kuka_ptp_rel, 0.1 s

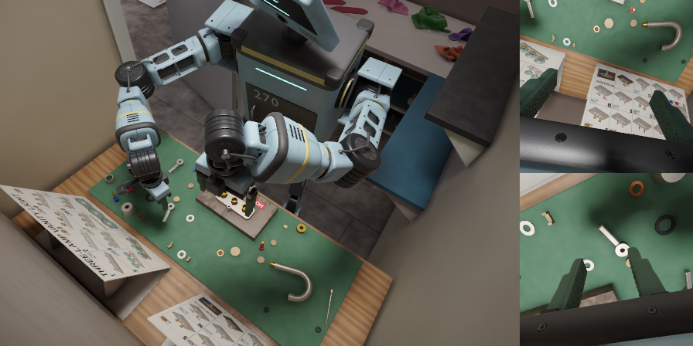R joints 90 34 -87 86 80 -86 66, 518 -192 142, 0 0 -100, -24 -97 0, 50. L joints 114 12 -69 63 90 -115 53, 535 87 440, 0 0 -100, 0 100 0, 110. Torso joints 499. Base. Camera 836 302 1058, -53 -25 -81, -51 86 7

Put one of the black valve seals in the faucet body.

R: PTP_REL {A1 0.02, A2 -0.06, A3 -0.01, A4 0.02, A5 -0.03, A6 -0.04, A7 0.08}
L: PTP_REL {A1 -0.04, A2 0.21, A3 0.06, A4 0.28, A5 0.06, A6 -0.02, A7 0.08}
SET_base({forward 0.5, left -11.8, turn_left -1.03})
